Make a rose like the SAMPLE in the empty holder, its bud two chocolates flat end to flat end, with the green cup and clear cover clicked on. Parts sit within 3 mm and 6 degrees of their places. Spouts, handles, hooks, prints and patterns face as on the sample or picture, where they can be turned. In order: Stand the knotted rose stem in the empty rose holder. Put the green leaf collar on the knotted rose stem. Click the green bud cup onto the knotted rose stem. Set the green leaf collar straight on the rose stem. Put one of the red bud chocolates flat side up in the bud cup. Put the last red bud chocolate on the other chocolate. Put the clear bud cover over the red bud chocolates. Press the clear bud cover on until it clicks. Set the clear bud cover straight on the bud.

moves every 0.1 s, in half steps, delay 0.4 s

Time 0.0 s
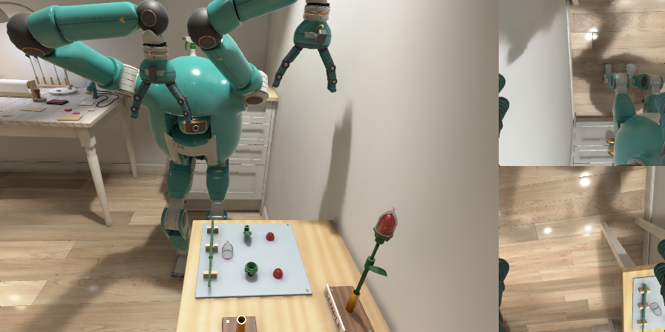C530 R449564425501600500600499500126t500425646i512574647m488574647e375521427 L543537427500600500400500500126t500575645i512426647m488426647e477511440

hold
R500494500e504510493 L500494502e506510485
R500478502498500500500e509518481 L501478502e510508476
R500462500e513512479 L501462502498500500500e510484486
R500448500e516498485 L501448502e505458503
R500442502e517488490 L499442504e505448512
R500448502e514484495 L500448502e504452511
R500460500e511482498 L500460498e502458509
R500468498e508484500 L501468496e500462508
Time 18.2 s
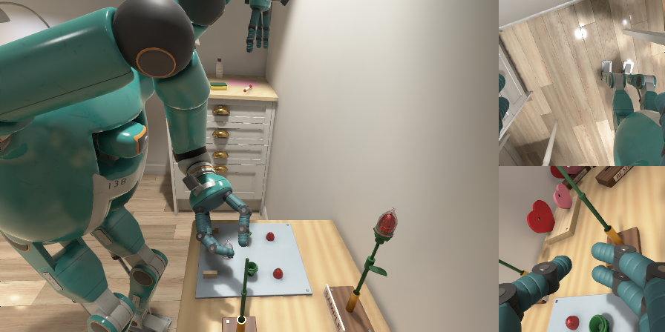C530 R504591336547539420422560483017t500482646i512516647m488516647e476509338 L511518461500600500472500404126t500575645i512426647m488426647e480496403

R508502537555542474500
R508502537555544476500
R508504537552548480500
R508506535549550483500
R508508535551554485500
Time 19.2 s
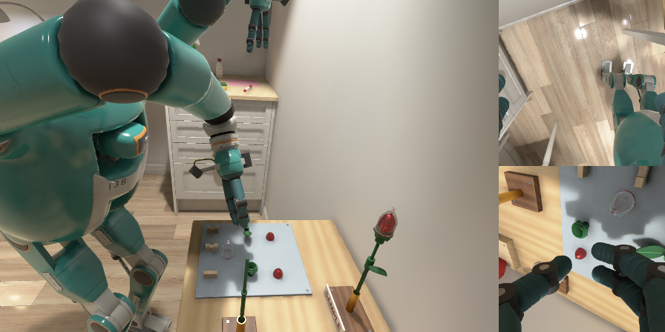C530 R507594357526586457491546588017t500482646i512516647m488516647e473512317 L511518461500600500472500404126t500575645i512426647m488426647e480496403

R509516533537564507500
R509518533535564508500
R507526532531558509500
R507534530526550510500
R505536522517532508500e506528501
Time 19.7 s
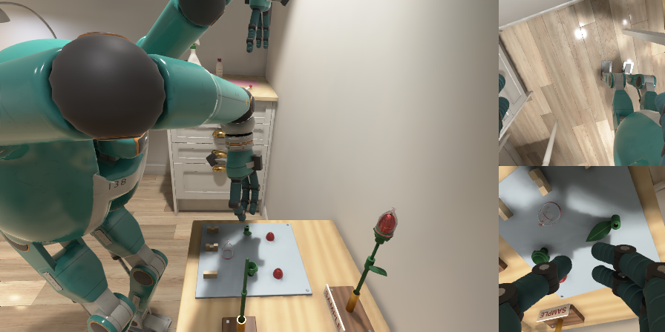C530 R509597367512598484544509589017t500482646i512516647m488516647e473519311 L511518461500600500472500404126t500575645i512426647m488426647e480496403

R502534511507516504500
R499520504
R500508502
R500500500502500500500
R500500500
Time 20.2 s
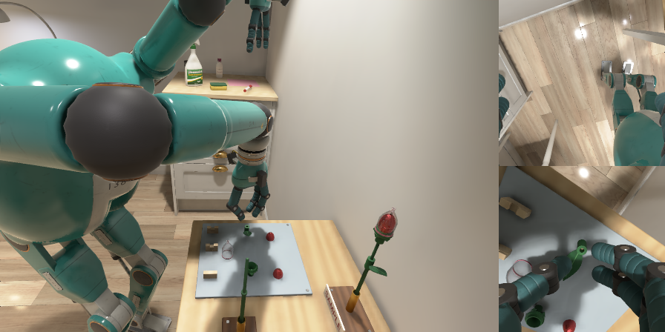C530 R511605375501600503578497563017t500482646i512516647m488516647e475529309 L511518461500600500472500404126t500575645i512426647m488426647e480496403

R500500500500500500500
R500502500
R500510502
R498520501
R500530502
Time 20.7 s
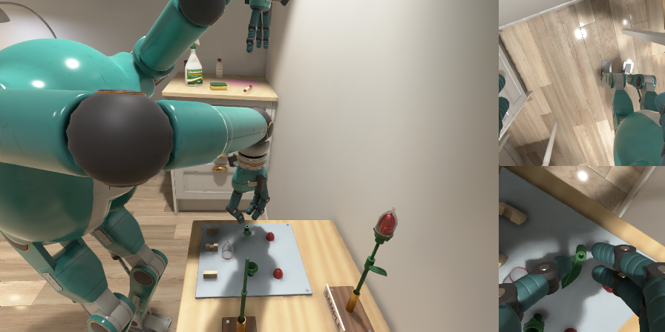C530 R511607375501600505579497562017t500482646i512516647m488516647e475530309 L511518461500600500472500404126t500575645i512426647m488426647e480496403

R500536500
R500530500
R500520500
R500508500
hold
